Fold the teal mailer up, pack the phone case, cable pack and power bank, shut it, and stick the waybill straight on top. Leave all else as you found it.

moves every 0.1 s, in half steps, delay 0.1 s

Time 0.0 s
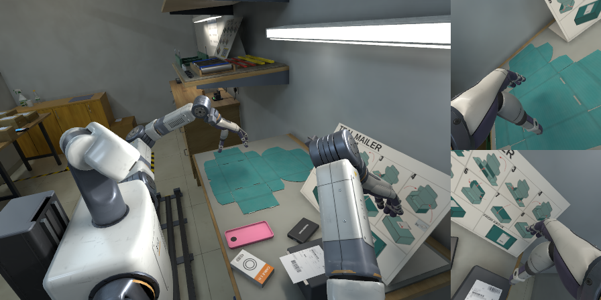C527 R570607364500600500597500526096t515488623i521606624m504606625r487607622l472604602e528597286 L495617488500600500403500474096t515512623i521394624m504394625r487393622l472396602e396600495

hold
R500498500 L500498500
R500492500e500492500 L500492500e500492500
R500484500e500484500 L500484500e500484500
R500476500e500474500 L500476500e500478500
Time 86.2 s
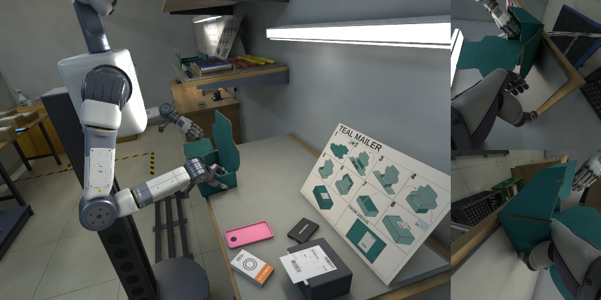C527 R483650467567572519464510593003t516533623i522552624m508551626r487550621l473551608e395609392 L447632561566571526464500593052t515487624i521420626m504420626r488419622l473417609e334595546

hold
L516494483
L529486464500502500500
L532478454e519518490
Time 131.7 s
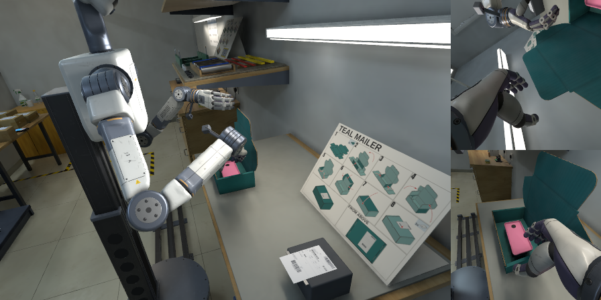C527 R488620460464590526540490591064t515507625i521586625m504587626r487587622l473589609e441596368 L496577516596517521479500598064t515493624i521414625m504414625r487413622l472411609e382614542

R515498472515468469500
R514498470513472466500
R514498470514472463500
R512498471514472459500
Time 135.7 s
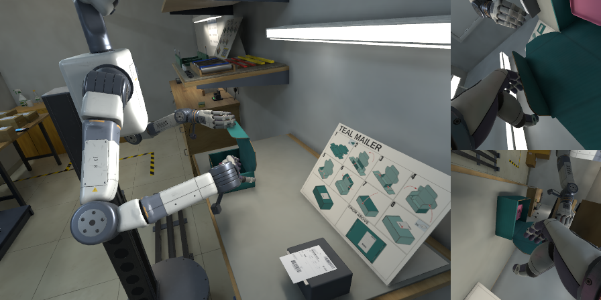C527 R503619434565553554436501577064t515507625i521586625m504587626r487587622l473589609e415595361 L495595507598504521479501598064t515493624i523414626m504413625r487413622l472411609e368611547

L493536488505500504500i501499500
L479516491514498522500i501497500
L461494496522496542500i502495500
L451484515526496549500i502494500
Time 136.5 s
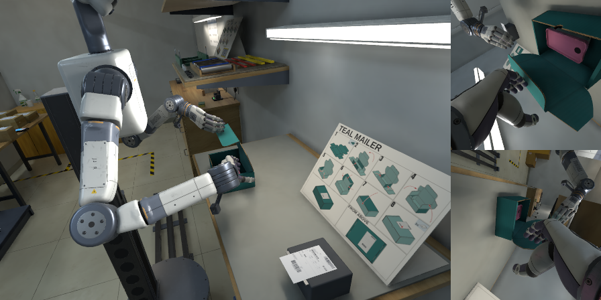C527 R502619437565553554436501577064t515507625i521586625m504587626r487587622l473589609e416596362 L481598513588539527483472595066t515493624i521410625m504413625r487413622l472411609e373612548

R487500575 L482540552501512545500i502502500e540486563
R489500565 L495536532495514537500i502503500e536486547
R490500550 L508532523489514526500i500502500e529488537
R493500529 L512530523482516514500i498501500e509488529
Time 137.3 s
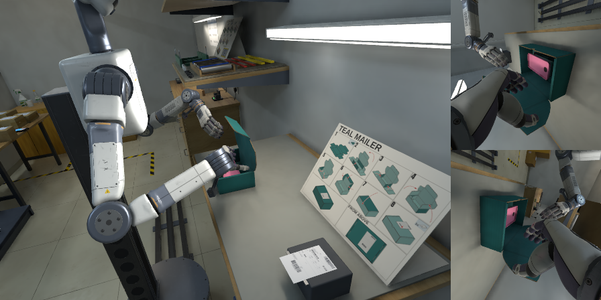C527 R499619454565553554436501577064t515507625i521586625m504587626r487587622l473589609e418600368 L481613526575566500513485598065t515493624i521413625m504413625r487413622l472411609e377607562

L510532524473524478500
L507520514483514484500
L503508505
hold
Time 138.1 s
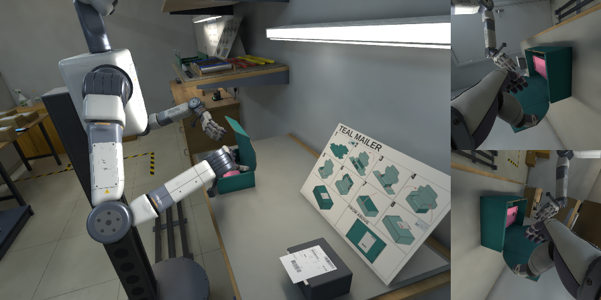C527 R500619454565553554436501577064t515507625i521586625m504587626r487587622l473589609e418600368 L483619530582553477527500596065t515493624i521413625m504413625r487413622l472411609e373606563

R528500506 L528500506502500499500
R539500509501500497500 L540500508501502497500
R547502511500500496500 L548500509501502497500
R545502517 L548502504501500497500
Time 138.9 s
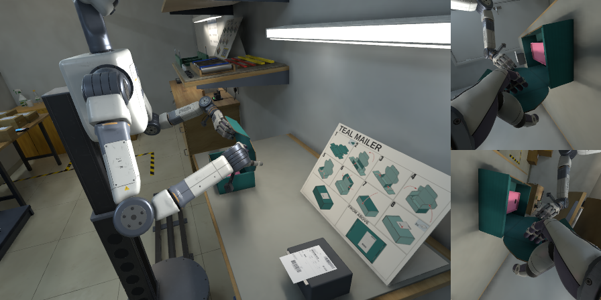C527 R513619460567551554436503577063t515508625i521585625m504586626r487586622l473587609e431603375 L498619530583552478527498596062t515492624i521414625m504415625r487414622l472412610e388607562

R497500511502516499500t500504500i500495500m500495500r500495500l500495500 L503498489500484500500t500495500i500505500m500505500r500505500l500503500
R489500506500518500500t500504500i500495500m500494500r500495500l500495500 L493500490500482500500t500496500i500505500m500505500r500505500l500504500
R489500506500518500500t500499500i500495500m500494500r500495500l500494500 L491500491499484498500t500501500i500505500m500505500r500505500l500504500
R490500507500516500500i500495500m500494499r500495500l500495500 L494500489499486498500i500505500m500505500r500505500l500504500
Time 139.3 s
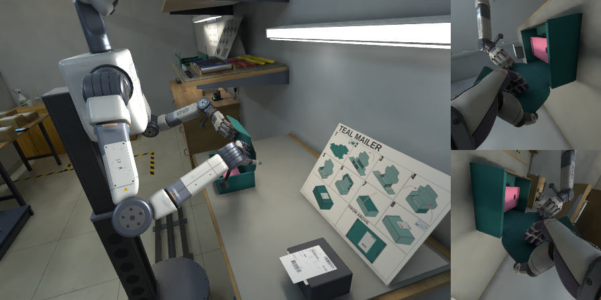C527 R512619461573551546445502584053t515510625i521578625m504578626r488580622l473579609e426605376 L498619528585551487516498599053t515489624i521421625m504422625r487420622l472418610e385609559

R492500506500512500500i500495500m500494499r500495500l500495500 L496500488500486500500i500505500m500505500r500505500l500504500
R492500506502512499500t500501500i500495500m500494500r500495500l500495500 L496500488498486501500i500505500m500505500r500505500l500504500
R492500506503512501500t500501500i500495500m500495500r500495500l500495500 L496500488498488501500t500498500i500505500m500505500r500505500l500504500
R493500508501512502500i500495500m500495500r500495500l500495500 L494500489500488500500t500498500i500505500m500505500r500506500l500504500
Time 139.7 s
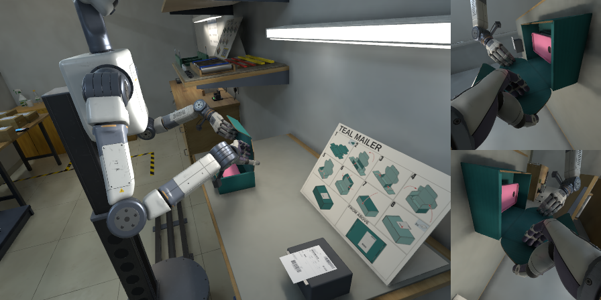C527 R511619462577551540453502588051t515505624i521572625m504571625r488575622l472572609e422606378 L497619526586551495506499600051t515494624i521427625m504428625r488425622l472423610e381610555

R493502508500512500500t500502500i500495500m500495500r500494500l500495500 L496500488500488500500i500505500m500505500r500506500l500504500
R491502509500512500500i500495500m500495500l500495500 L497502490500488500500t500497500i500505500m500505500r500506500l500504500e488508468
R492502511500514500500t500503500i500495500m500495500r500494500l500495500 L498500488500488500500i500505500m500505500r500506499l500504500e487508466
R490500512500514500500i500495500m500495500r500494500l500495500 L497502486500486500500i500505500m500505500r500506499l500505500e486508469
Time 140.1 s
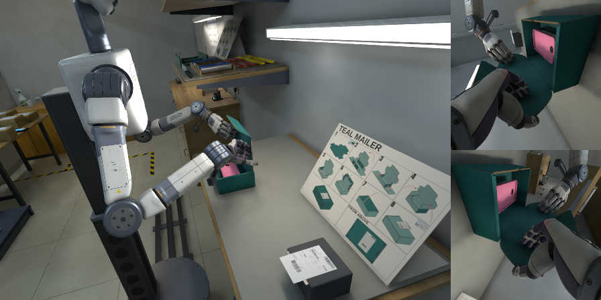C527 R510619463580551532462502592048t515502624i521565625m504565625r488570622l472566609e417608382 L496619525586551503497499600047t515496624i521434625m504434625r488432622l472428610e378612550

R489500513501512502500i500495500m500495500r500494500l500495500 L495502482497488499500i500505500m500505500r500506500l500505500e486508469
R485502515501512502500i500495500m500495500r500494500l500495500 L494502480497488499500t500496501i500505500m500505500r500504500l500506500
R486502516500512500500i500494500m500495500r500494500l500495500 L496502480498488501500i500505500m500505500r500505500l500506500
R487502518502512499500i500494500m500495500r500494500l500495500 L496502480501488502500i500505500m500505500r500505500l500506500e488504473
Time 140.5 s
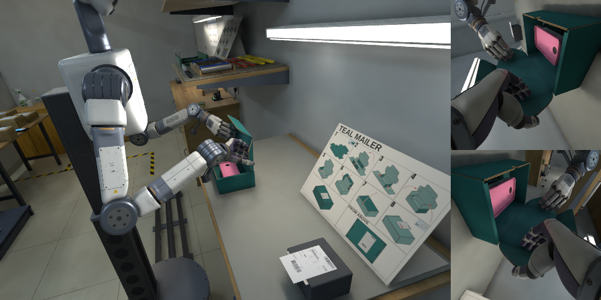C527 R507619465582551526469501595043t515502624i521560626m504559625r488563622l472560609e413610386 L495619523586551510489500599043t514498624i521439625m504440625r488437622l472434610e376613545

R489502517503510501500i500494500m500495500r500494500l500495500 L497504481500488500500t501496500i500505500m500505500r500505500l501506500e487502480
R489504517501512502500i500494500m500495500r500494500l500495500 L495504482498488501500t501497500i500506500m500505500r500505500l501506500e485502481
R491504516500512500500t501508500i500498499m500499499r500492499l501495500 L495504482498488501500i500506500m500505500r500505500l500506500e487502480
R490502515500512500500t501516500i500495497m500499498 L498502483500488500500t501492500i500502499m500501499r500507500l500508500e489502479
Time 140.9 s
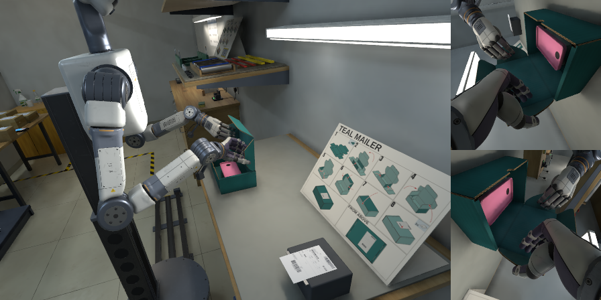C527 R505619468585550518479501598033t515504624i521552626m504553625r488553622l472553609e404612395 L494619519584551518479500598035t514497624i521447626m504447626r488445622l473443610e372614539

R490502515501512502500t501523499i499493496m500497498e477504528 L497502481500488500500t501484500i499504497m500501498r500506500e490502476
R490502515501510502500t501523498i499492497e482502521 L497502481498490501500t502476499i499507496m500502498e490502476
R491502514500508500500t501522496i499493498m500493499r500497500l500498500e484500517 L498502483498492501500t502477498i499507497m500503498e491500480
R496502509500506500500t501517496i499490498m501490499l500497500e489500513 L499502489500494500500t502478496i500507498m500507499r500503500l500502500e494500489
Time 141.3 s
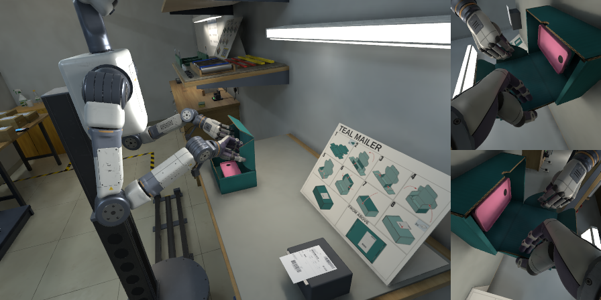C527 R503619470585551511487500599005t515527623i520544622m504549623r488549621l473551609e400613400 L493619516582551524472500596012t515479624i520454622m504449623r488450622l473449610e371614534

Rt501513497 Lt501483496i500510498m500510499l500503500e498500496
R498500501t501512497i500492497 Lt501487497
Rt502515496m500498499 Lt501488497
R500500500t502516496i500494497 Lt501483495
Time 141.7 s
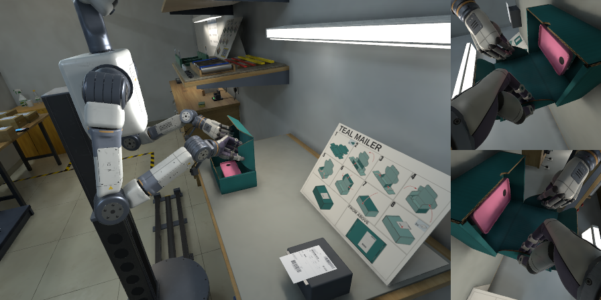C527 R503619471586551510488500599000t516528623i522541622m505543624r488547621l473549609e400613401 L493619515582551525470500595000t516472623i523459622m504458623r488453622l472451610e370614534

Rt501517495 Lm501501500
Rt501517495
hold
R498502501 L502502499499500498500t502483495i497505497m500501499
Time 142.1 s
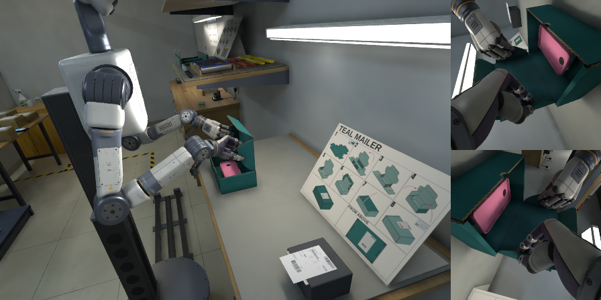C527 R503619471586551510488500599000t516529623i523541622m505543624r488547621l473549609e399613401 L492619515582551525470500595000t516472623i523459622m505458624r488453622l472451610e370614534

R495508498501500493500e490494481 L495508496501500493500
R486514496502500487500e482486462 L488514490504500486500e469490519
R482520496505500484500e478484455 L483520489505500484500e463488529
R481522499504500482500t502517495i496493496e480484458 L484522491505502484500e465486532
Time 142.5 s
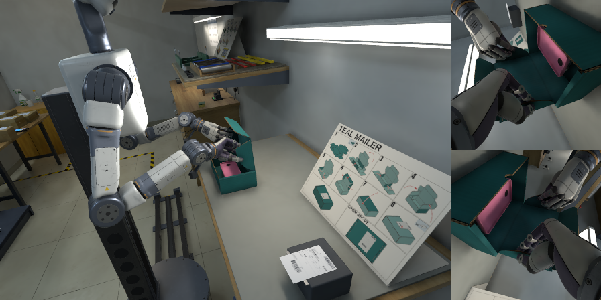C527 R501620470588545511488499599000t516529623i523541622m505543623r488547621l473549609e398611397 L491620514585545526470501595000t516472623i522460622m505458623r488453622l472451610e367613535

R484524499504500482500e483484464 L486522494505502484500
R486526499504498482500e487484466 L486524494504500482500
R487528498504500482500e492486468 L488526495502500483500
R489530497503500485500e499488469 L488528495503502485500
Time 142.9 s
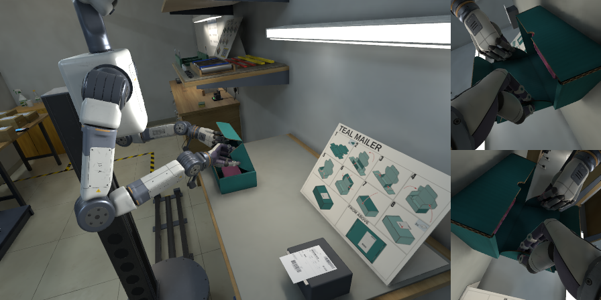C527 R497625470594531512488498599000t515529623i522542622m505543623r488547621l473549609e393607388 L487624513591531528470502595000t516472623i522460622m505458623r488453622l472451610e359609542

R492530498503500485500 L491528496505502484500t504482495i497506497m500501499
R492532498504500482500 L492530498504500482500
R495532498504500482500t504517495i497491495 L495530498504500482500
R496532497504500482500 L496530497505500484500
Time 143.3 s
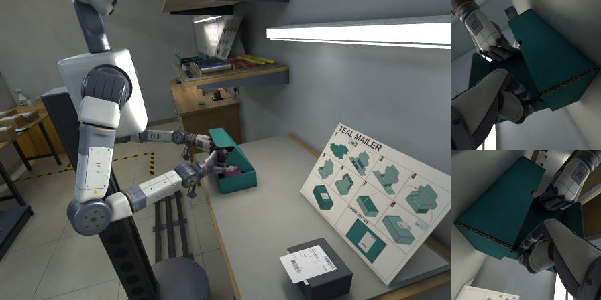C527 R495630469598518513488496599000t515529623i522542623m505543623r488547621l473549609e395605382 L485629512594518528471503596000t516471623i521458623m505458622r488453622l472451610e357607549

R499530498503500485500 L497528499505500484500
R498530501503498485500 L497528499503500485500
R500520500 L500518500502502490500
hold
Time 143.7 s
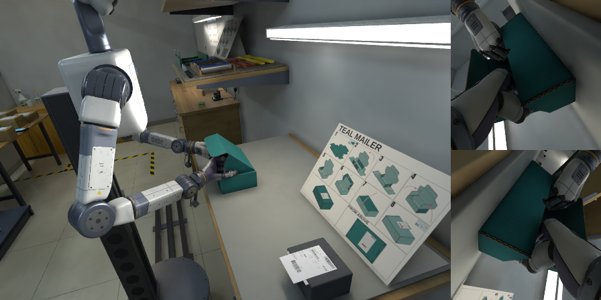C527 R494633469599508514487495599000t515529623i520542623m505543623r488547621l473549609e398605379 L484633512596507529471504596000t516471623i521458623m505458622r488453622l472451610e359606554

R503508501500500500500
hold
hold
R503502501500500500500 Lt503484495m500501500
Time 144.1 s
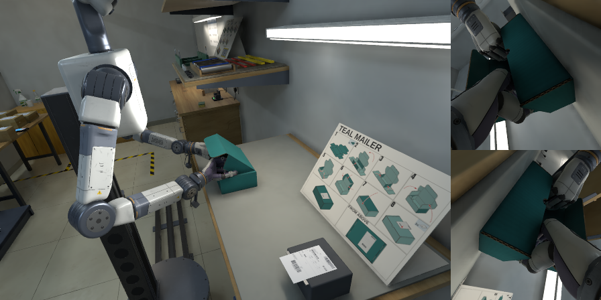C527 R494634469599508514487495599000t515530623i520543623m505543623r488547621l473549609e398605379 L484633512596507528472504596000t516471623i521458623m505458622r488453622l472451610e359606554

hold
hold
hold
R502500499500500500500
Li499509495
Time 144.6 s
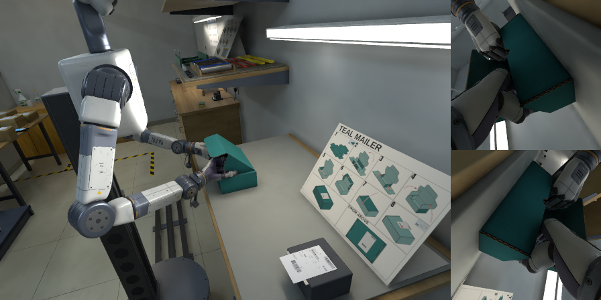C527 R494633469599508513487496599000t516530623i520543623m505543623r488547621l473549609e398605380 L484633512596507528472504596000t516471623i521458623m504458623r488453622l472451610e359606554

R503502501 Li499509495
hold
Rt504514496m500499500 Lt504484495i500508496
Rt502507498i499495498
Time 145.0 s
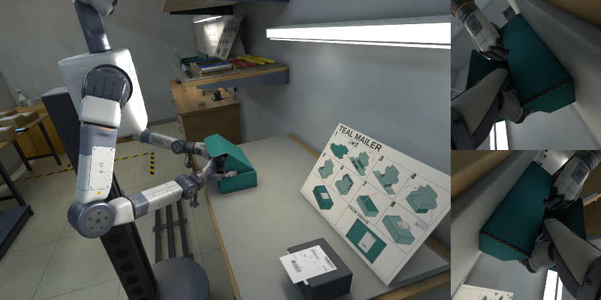C527 R494633469599508513487496599000t516530623i520543623m505543623r488547621l473549609e397605380 L484633512596507528472504596000t516471623i519457623m504458623r488453622l472451610e359606554

Rt500499500i500501500m500500499
Rt500498500i500503501m500502500r500503500l500503500
Rt500496500i501505501m500505500r500505500l499505500
Rt500494500i501521502m500515501r500514500l500513500
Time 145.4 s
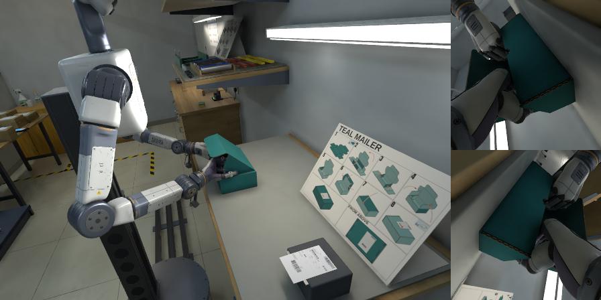C527 R494633469599509513487496599002t515526623i520542623m505544623r488549621l473550609e397605380 L484633512596507528472504596000t516470623i520457623m504457623r488453622l472451610e359606554

Rt500494501i501520503l500516500
Rt500496501i500516501m500514502r500509500 Lt504485496i500510495m500501500
Ri500507500m499509501r500506501
R484504495503500496500
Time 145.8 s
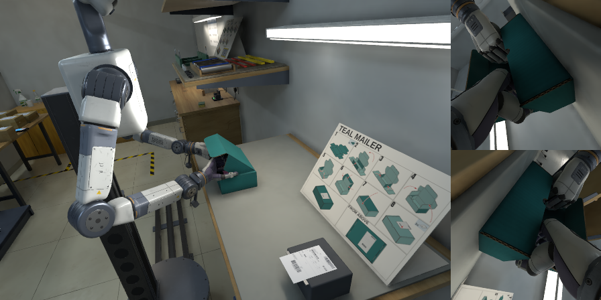C527 R494633469599509513487496599026t515519624i521562626m505559624r488561621l473565609e397605380 L484633512596507528472504596000t516470623i519457623m504457623r488453622l472451610e359606554

R456506489504500495500
R433508472513498495500t500501500i500501500r500501500
R425504452521496493500t500504500i500503500m500502500r500503500l500502500
R447504426534496491500t500506499i500501500
